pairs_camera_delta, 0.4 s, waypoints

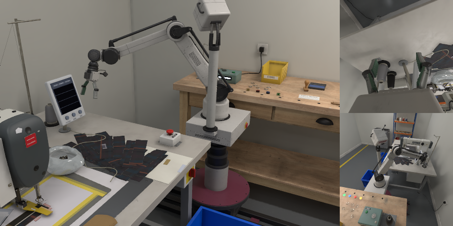R -496 -104 2008, -18 97 14, 79 23 -57, 104. Base. Camera 1604, 0 -93 -38

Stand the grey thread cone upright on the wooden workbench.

position x=+0 y=+0 z=-1 rotation rx=+0.0 ry=+0.0 rz=+0.1 | base forward=+73 left=+2 turn_left=+0.0
